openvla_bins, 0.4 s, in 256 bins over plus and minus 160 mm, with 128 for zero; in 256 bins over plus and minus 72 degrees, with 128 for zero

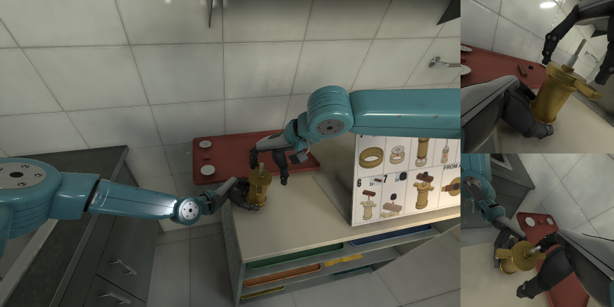R 106 51 463, 8 81 59, -66 -39 63, 85, tips 15 -3 124, 24 96 125, 7 97 125. L 78 136 525, 90 37 21, -9 65 -76, 37, tips 14 -10 124, 14 -77 125, 6 -45 62. Base. Head -10 40. Camera 455, 0 -77 -64

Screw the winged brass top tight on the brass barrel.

167 140 106 117 129 116 224 128 128 128 128 128 128 128 127 128 128 128 128 128 128 128 58 128 128 128 128 128 128 128 128 128 128 128 128 128 128
